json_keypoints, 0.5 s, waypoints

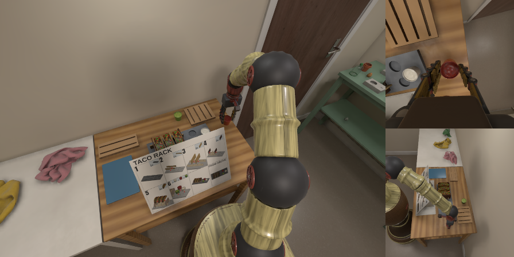R 640 -196 95, 0 0 -100, -5 -100 0, 50. Base. Camera 52 168 888, 57 -15 -80, -26 -97 0
{"arm": {"points": [640.1, -196.4, 214.9, 641.6, -161.3, 95.0, 638.3, -230.7, 94.8]}, "base": [0.0, 0.0, 0.000]}

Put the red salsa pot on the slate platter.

{"arm": {"points": [650.1, -41.4, 239.7, 640.0, -10.4, 119.9, 641.8, -74.6, 120.3]}, "base": [0.0, -0.1, -0.001]}
